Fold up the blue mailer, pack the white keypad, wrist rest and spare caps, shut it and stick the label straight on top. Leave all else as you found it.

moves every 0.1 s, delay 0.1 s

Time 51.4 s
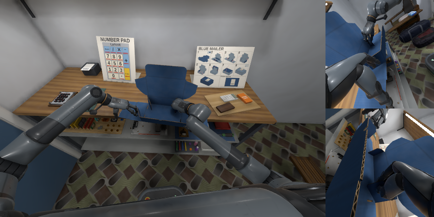C550 R520634364506583555418473550000t513539621i524552625m506551625r486543556e592612259 L445632350506600501402506480096t517513622i529394623m506394625r487460566e386586266 E494549

L535503501500517500500
L531506496500515500500
L523507494500512500500i500497499
L514506495500509500500i500497499
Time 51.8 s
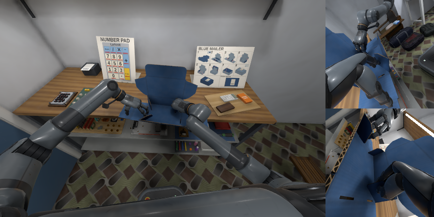C550 R520634364506583555418473550000t513539621i524552625m506551625r486543556e592612259 L460632351505600500400505505096t517513622i529395624m506392624r487460566e395588277 E494549

L500500504500500500500
L486493512500491499500
L473478508506489495500
L467465499512491492500
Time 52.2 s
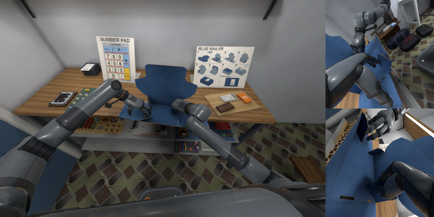C550 R519634364505583555418472550000t513539621i524552625m506551625r486543556e592612259 L461631352505600500400505506096t517513622i529393623m506392624r487460566e395587278 E494549

L470462493511494493500i500501500e470489466
L478467494508496495500e478488475
L489481498504498497500
L496495501
